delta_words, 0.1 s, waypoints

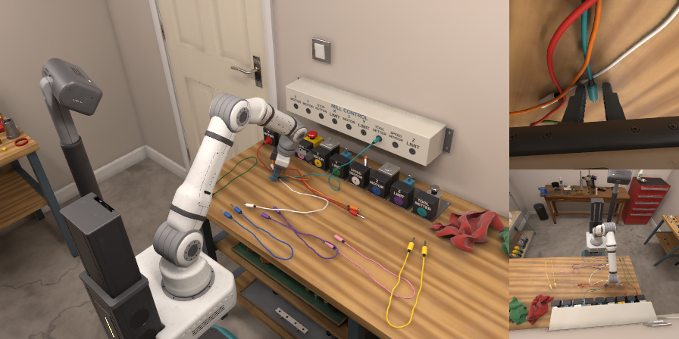R -23 1094 1453, -37 93 6, -18 0 -98, 22. Base. Camera 1110, -5 59 81, 100 9 0

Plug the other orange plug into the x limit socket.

R right 0 tipaway 0 close 22 B500500500
